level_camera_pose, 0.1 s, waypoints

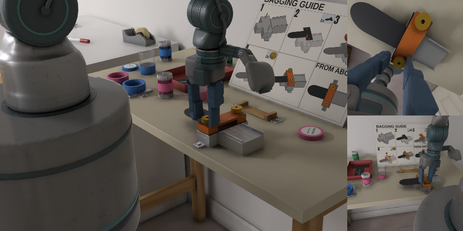R 64 451 995, 0 100 0, 74 0 -67, 35. Camera 514, -2 40 92, 100 6 0
R516613499500600500574500433035

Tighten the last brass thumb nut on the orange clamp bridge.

R517613499500600500590500457036
